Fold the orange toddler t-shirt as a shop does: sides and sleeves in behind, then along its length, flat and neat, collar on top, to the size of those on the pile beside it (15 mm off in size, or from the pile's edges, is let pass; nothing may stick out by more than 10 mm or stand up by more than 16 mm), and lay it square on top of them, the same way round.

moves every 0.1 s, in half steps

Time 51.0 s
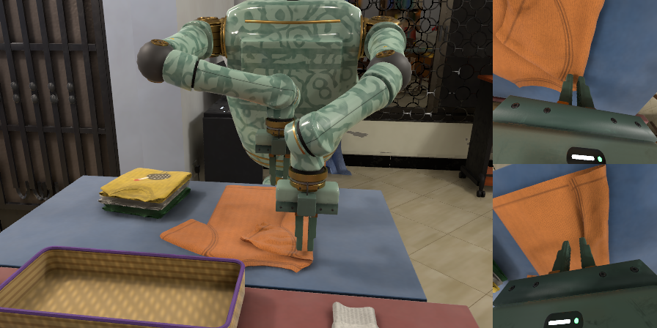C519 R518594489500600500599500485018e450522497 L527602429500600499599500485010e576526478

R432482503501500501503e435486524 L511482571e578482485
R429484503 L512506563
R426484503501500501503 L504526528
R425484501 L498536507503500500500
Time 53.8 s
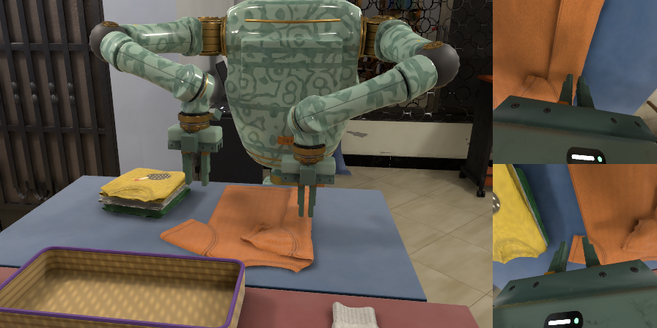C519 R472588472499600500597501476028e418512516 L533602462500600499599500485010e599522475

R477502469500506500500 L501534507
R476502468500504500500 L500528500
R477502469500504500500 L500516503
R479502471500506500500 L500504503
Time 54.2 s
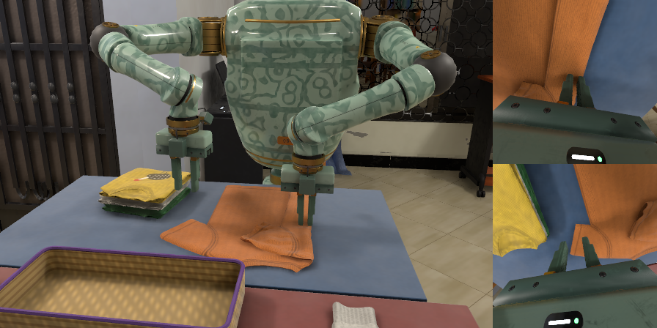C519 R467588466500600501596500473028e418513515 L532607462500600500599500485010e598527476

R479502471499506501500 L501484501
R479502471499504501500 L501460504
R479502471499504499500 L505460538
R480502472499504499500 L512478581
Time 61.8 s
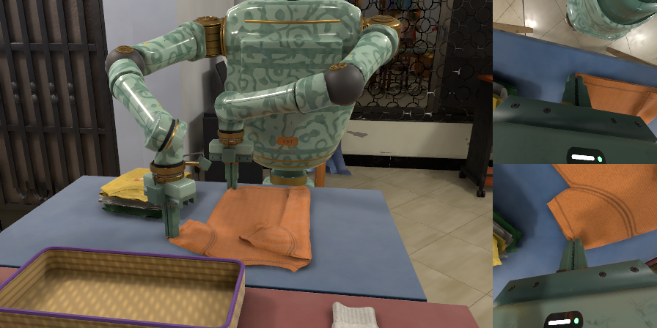C519 R462607450500600500578500437002e428526509 L490608516500600500599500485003e554534488

R514482498500494500500 L503498500
R514478498500494500500 L503496500
R521476497501492501500 L504494502500500503500
R528474496503490503500 L504494502501500504500
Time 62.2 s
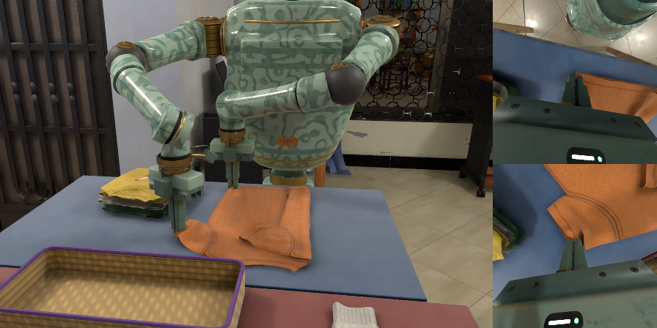C519 R465603449500600501580501440002e429523507 L491607516500600500599500485003e555534488

R530474494503490503500 L506494500501500504500
R531474493501488504500 L504494499501500504500
R533478494501486507500 L503494500501500507500
R538480495501484507500 L506494500501498507500
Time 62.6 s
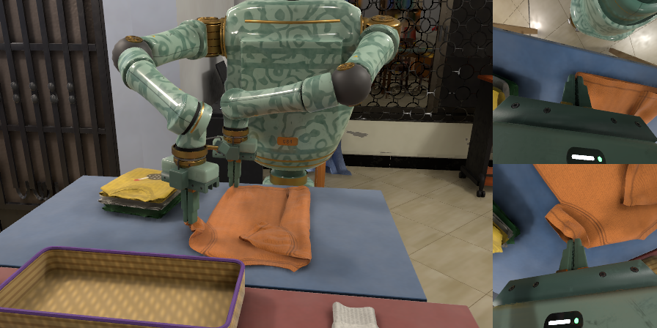C519 R472598448495600502586505449002e434520503 L492606516495600501599505485003e558534486

R540486493502482509500 L508494500501498507500
R540486493501482510500 L506494500501500507500
R540484493500482508500 L506494500501500507500
R540486493501482507500 L508492500501500510500
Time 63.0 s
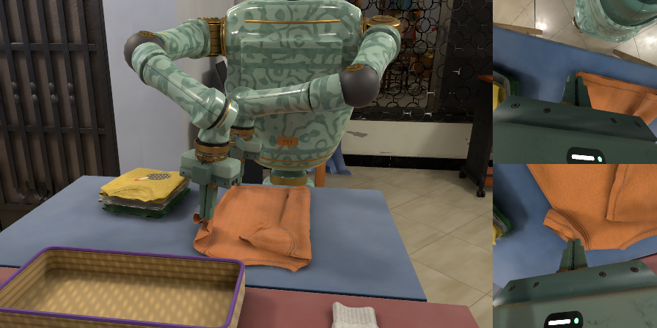C519 R480595446489599502591510459002e442517499 L493605515491600502598510485003e562534484

R541490495500482508500 L511492500501500510500e531512493
R546496493498480510500 L516494499501500510500
R547498492498478510500 L517494498501500510500
R547500492500478511500 L516494499502500511500
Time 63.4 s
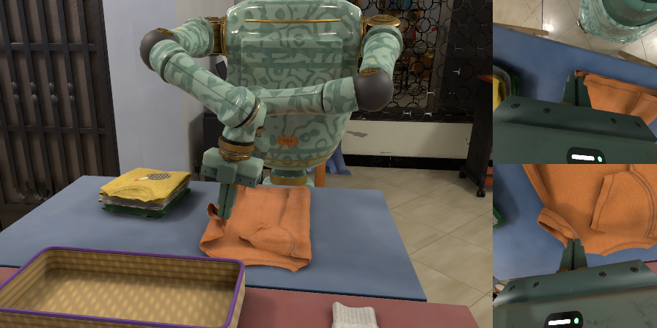C519 R490594445482598499595518475002e452516496 L496603515482598502597518485003e569536482

R548498494500478511500 L516492499502500511500
R547498495500480508500 L516492499502500511500
R538500495498482507500e540506493 L517494498501500510500
R534502496497484508500e536508494 L517498498501500510500
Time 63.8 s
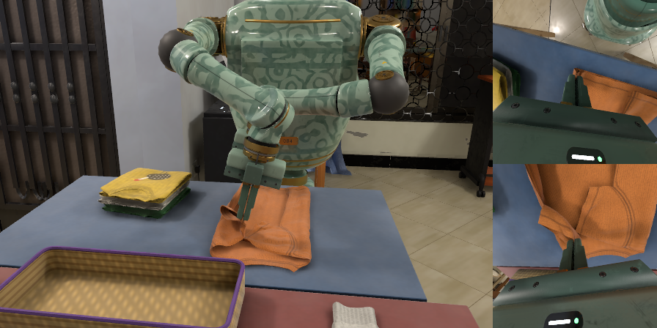C519 R499594443475597495596524488002e463516493 L500602514474597504595526485003e577537481

R531504496497484508500 L517500498502500511500
R531504496497484508500 L517500498502500511500
R531504496497484508500 L518500499502500511500
R531506498497484508500 L517500501501500510500
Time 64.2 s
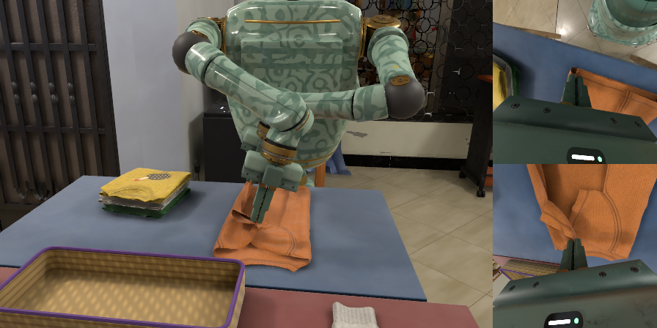C519 R505595442470595490595530499002e470517493 L503602514466594505593534486003e585540480

R533508497495486507500 L516502499501500510500
R531510498497486506500 L516504499502500509500
R531512498497486506500 L517504498502500509500
R531512498495486507500 L518504499501500510500
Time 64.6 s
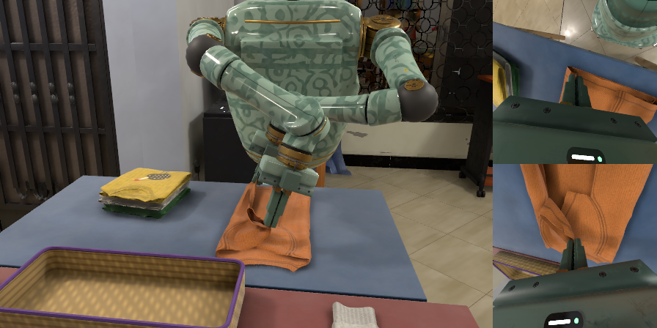C519 R511598442468593486594534507002e478518493 L506603513461592506591539486003e593542481

R531510496494488505500 L516506499501500510500
R530512497496488504500 L516506499501500510500
R526510498497488506500 L513504499501500507500
R523508501497490506500 L510504499501500507500
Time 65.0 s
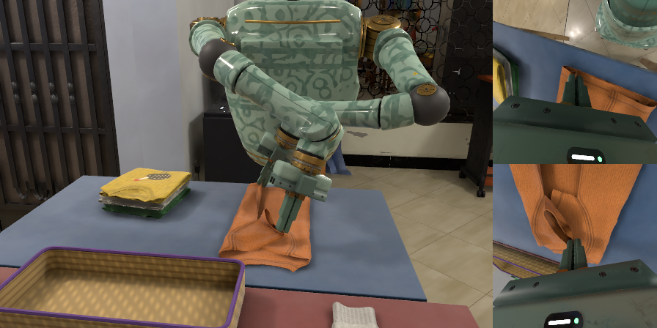C519 R518600441465591479591538515002e485521494 L510604513455589507588546487003e600544482

R518508499496492504500 L508504500
R518510499497494503500 L510504499501500504500
R518508499498494504500 L510504499501500504500
R518506499498492504500 L508504500501500504500
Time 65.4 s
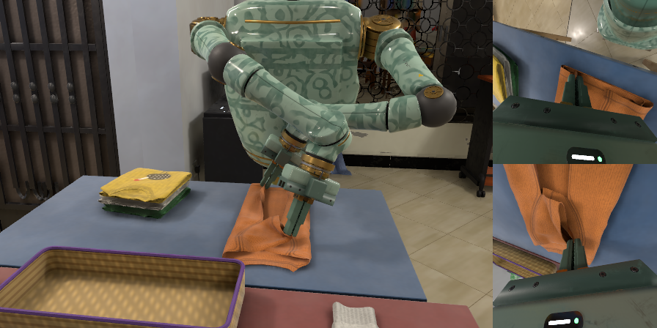C519 R522602441463590476589541518002e490523495 L512605513452587508586549487003e605546483

R511504498 L506502500500500503500
R503502500499498501500
hold
hold
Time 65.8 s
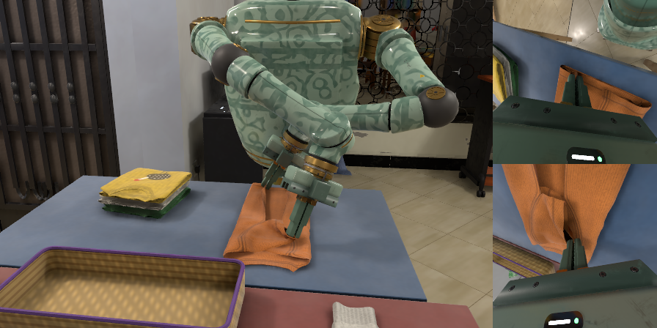C519 R523603440463589475589542519002e492524495 L512605512451587507586550487003e606546484

R500498500
hold
R501498501502500496510 L500498500500500497510
R504500502502498490508 L503496500499500493506
R504500502501498486506 L506494500499500490513
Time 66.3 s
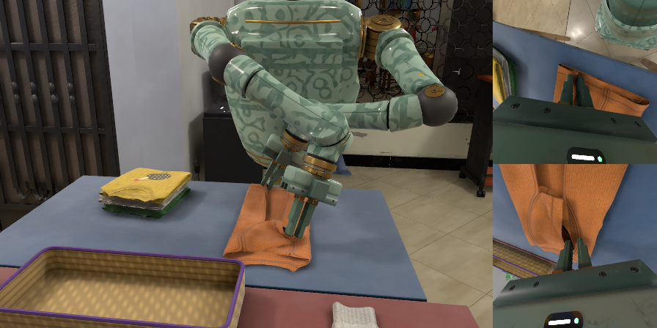C519 R524603440467591475590538520010e490523495 L513605512454588507587547487008e605545483

R506498503501498483500 L506494500498500489500
R508498503502498482500 L508496500498500486500
R514500506502500479500 L513500499497500481500
R519502509502502476500 L517502498495500477500
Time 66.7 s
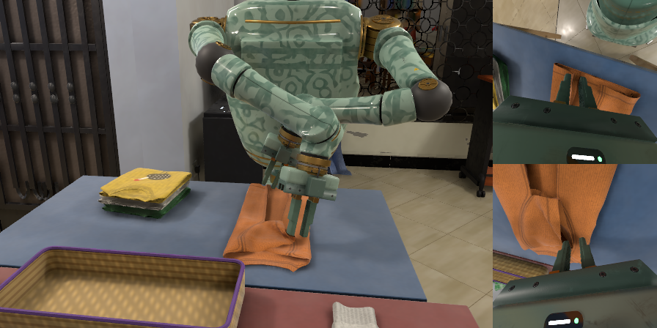C519 R526603441481595476595524521018e483523494 L515604512464593505592536486016e600541481

R519500509502502476500 L517502498497500476500
R519500509499502479500 L517500498498500477500
R519498509501502483500 L520500498498500480500
R521498511501502486500 L521500497497500481500
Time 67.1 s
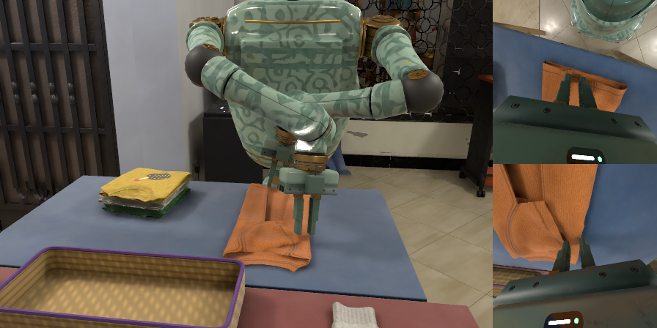C519 R530603443494597477597510520018e477524493 L519605511479598503597521486016e594536478

R521498511500504489500 L521500497496500484500
R512490508502506490497 L511494498496500484500
R498478507505510493497 L496486498498500486500
R487468507507512496500 L483478496498500486497
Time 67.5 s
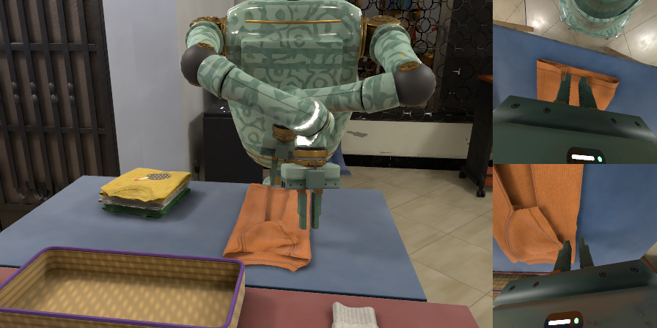C519 R532601445499598479599504516015e474524493 L521603511489599501598511485016e589532477

R483468505509514495500e480490499 L479478498499500487500
R486468505509516495497 L478476496498500489500
R486468505509516498500 L478478496498500489500
R488474505507512499500 L483482496499500490500
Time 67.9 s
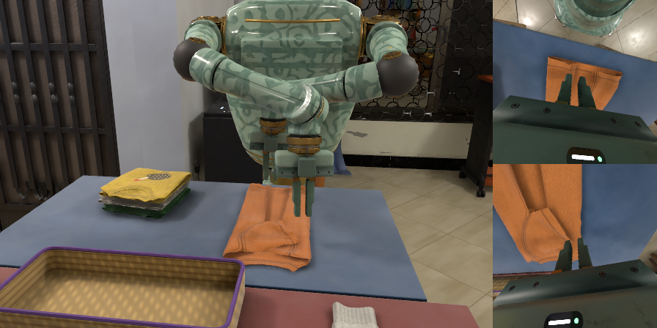C519 R529594446500599485600501505012e471521493 L516599510498600500599502485013e579527477

R494486503 L492490500
L499496501499500499503
hold
L500500500500502500495
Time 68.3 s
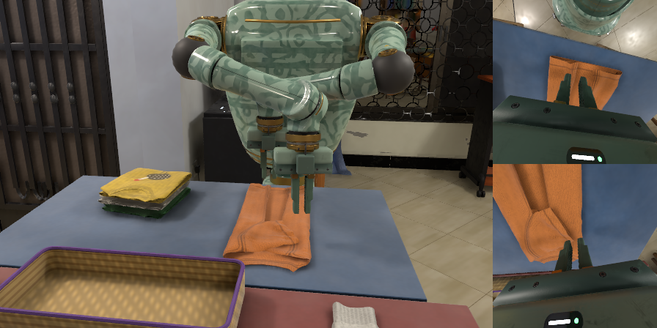C519 R528592446500599486600501503012e470520493 L515598510500600500599500485016e577526477

hold
hold
hold
R478504493501502499500 L493500490
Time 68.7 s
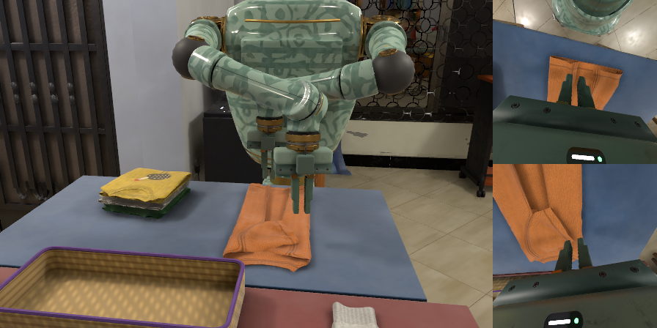C519 R528593446500599487600500503012e470520493 L515598510500600500599500484012e577526477

R455508484504506499500 L485502478
R437512479507510499500 L477502469
R433512477508510500500 L473502465e493506501
R426514476508510500500 L473502462
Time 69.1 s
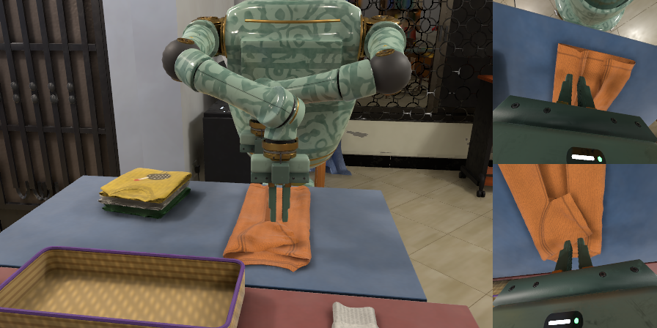C519 R515595441500600492600500496012e464521494 L510598503500600500599500485012e576526478

R422514474508512500503 L473504459
R425512474508512500500 L473504459
R427512474508510500495 L475502464
R437512479507508499500 L479502468
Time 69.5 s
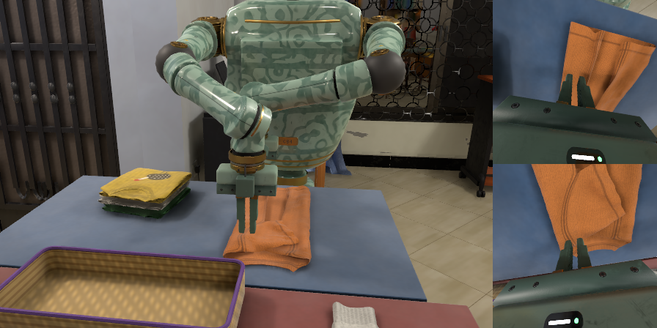C519 R499598435500600498599500488010e461523494 L505599494501600501599499485012e573526478

R447514484506508500500 L480506472
R468526489 L486522485
R486540494 L496540496
R499540499 L501540501
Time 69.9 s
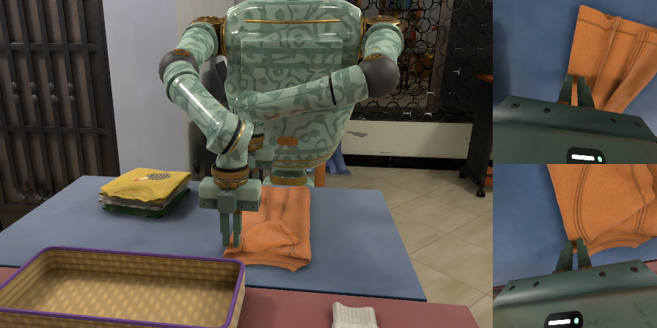C519 R493604433500600500599500485010e462527495 L502604491501600501599499485012e570529480

R500528500 L500528503
R499514501 L499512501
R500500500 L500500500
R500476500 L500480500
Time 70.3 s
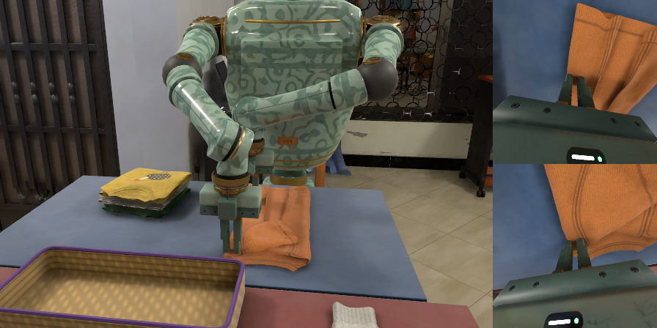C519 R493607433500600500599500485010e464529495 L502607491501600500599500485011e570530480

R503456506 L501460507
R508460541 L508464547
R515480576 L514482580e500502500
R510510561 L512510563
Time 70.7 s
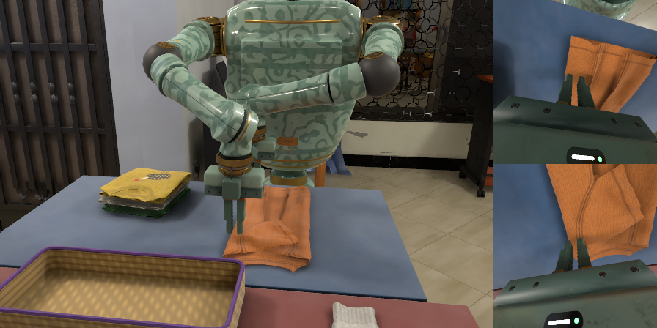C519 R495601443499600499599501485010e453523496 L504601502500600500599500484012e570528479

R505530523501500499500 L503530524
R503538503 L503534503
R501528501 L501526499
R500514503 L501512501
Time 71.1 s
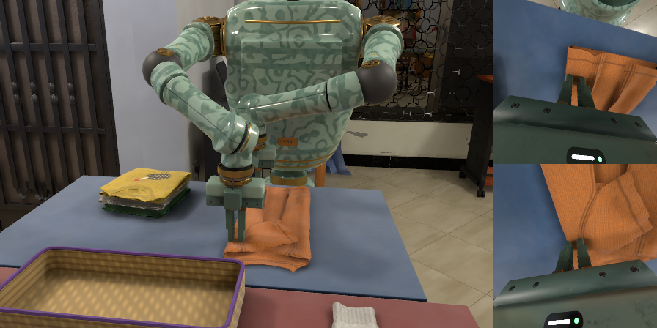C519 R495607444500600500599500485010e452527497 L504607503500600500599500485012e570532480

R499500501 L500500503
R500478500 L500480500
R501456507 L501460507
R510460543e463478510 L507462543
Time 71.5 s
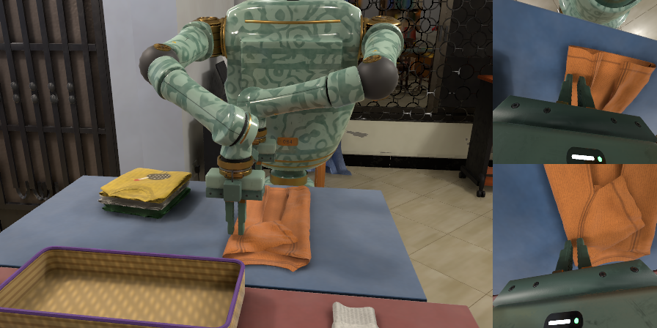C519 R495602445500600500599500485010e451524497 L505602504500600500599500485012e570529480

R517480577 L512482576
R513510561 L509510560
R505532523 L503530524
R503538503 L501534501e501528507
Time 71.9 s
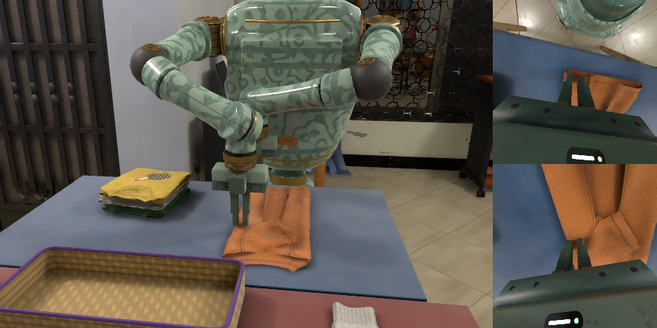C519 R497604455500600500599500485010e445524499 L506604514500600500599500485012e567531481

R500528500 L501526499
R500512503 L500514500
R499500501 L499500501
R500478500 L500480500
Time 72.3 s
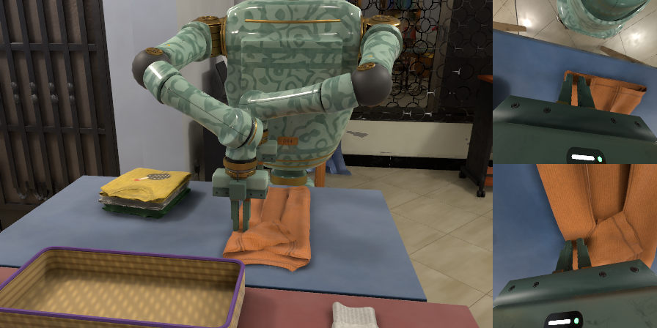C519 R497607455500600500599500485010e446526499 L506607514500600500599500485012e568533482

R500456500 L500460500
R500462500 L500466500
R501484501 L501486501
hold
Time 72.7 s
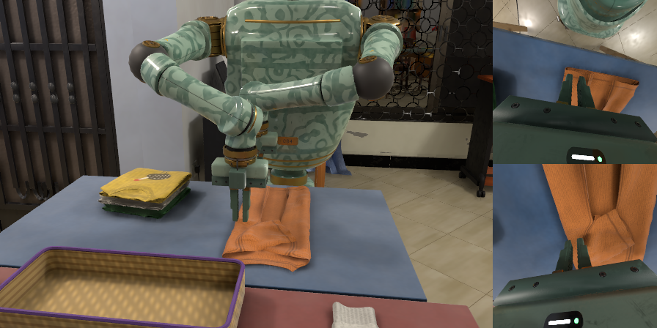C519 R497601455500600500599500485010e444523499 L506601514500600500599500485012e568530481

hold
R506498548 L510496499500494500500
R511498585 L519492497500488500503
R507512567 L524490494500486500500
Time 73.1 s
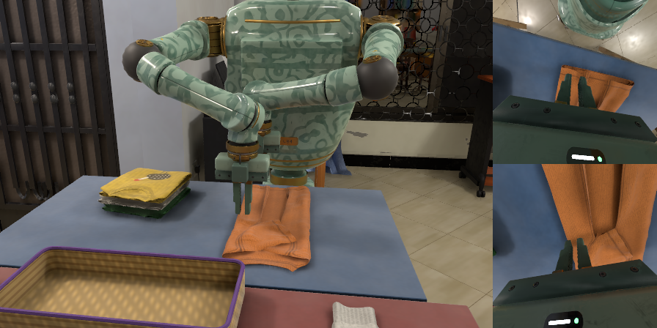C519 R498601465500600500599500485010e440522500 L508600513500600500600500490015e570530480

R503530527 L526490493500486500500
R500536506 L527492491500486500500
R500528500 L529492493500484500500
L526492495500482500500
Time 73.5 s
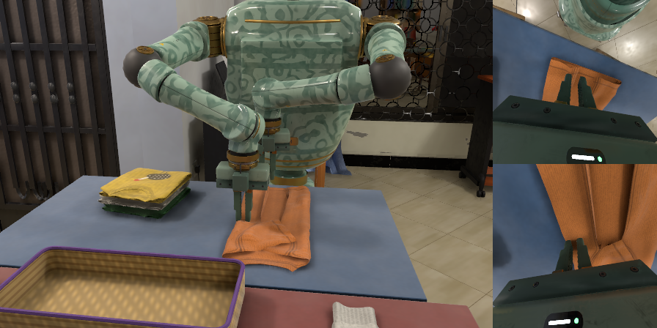C519 R498607467500600500599500485010e440526501 L514599511500600500600500501015e576529478

R501500501 L520494498501482501503
R500476500 L516498499501482501500
R501456507 L513500499501482501500
R509462549 L514498501503482503500e525516501
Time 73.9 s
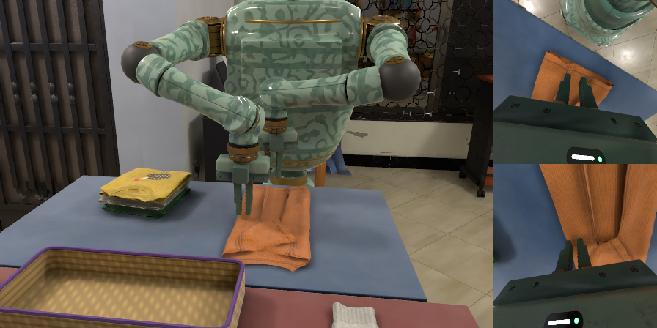C519 R499602468500600500599500485010e439523501 L517598511498600501599501514018e581530477

R513484585e473500514 L514498501501480504500
R510512567 L514500501501480504500
R503530527 L514500501503480503503
R501534504 L514500498503478503500
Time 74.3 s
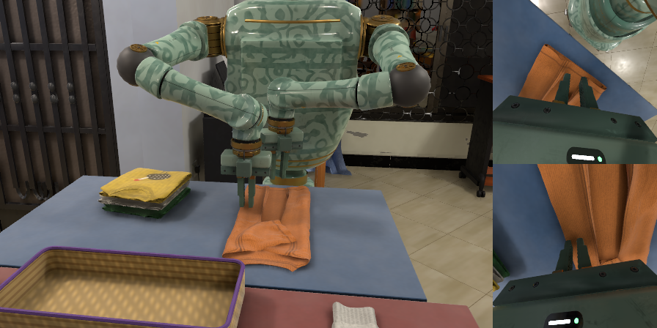C519 R500605479500600501599500485010e436525503 L521598511495600502596504529021e587533478

R501528501 L516498499503478503503
L517498501503478503500
R499500501 L517498501504478504500
R500476500 L516498499504476504500
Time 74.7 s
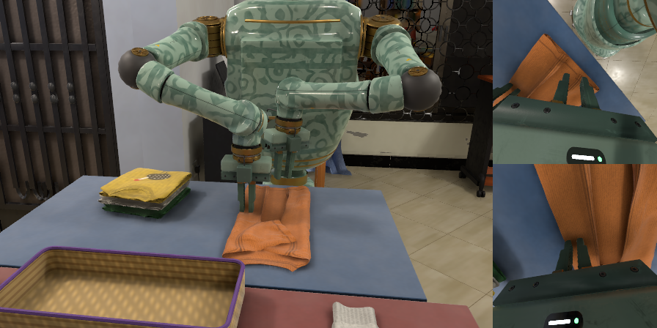C519 R500607479500600500599500485010e437527503 L524598510492600504589506545022e593535478

R500458500500502500504 L516498499501476504500
R498464507500508497500 L517500501501476504500
R497482514502516496500 L517500501503478503504
R495492518502522496500 L516498499503478503500
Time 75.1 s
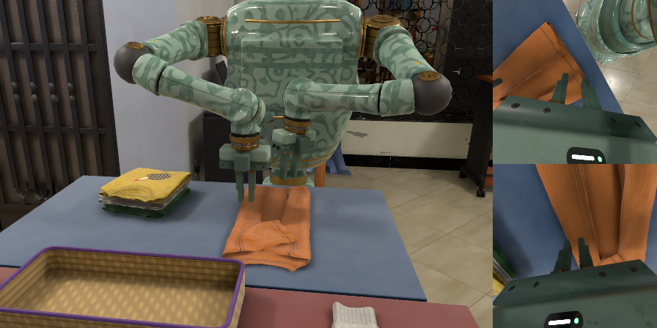C519 R500601481501600501598499480014e434523504 L527598510489599503581507558026e599538479

R492494521502524496500 L516498499503476503500
R493494522500526494500 L517498501503476503500
R493494522500528494500 L516498499501478504500
R492494524503530494500 L516500499503478506500
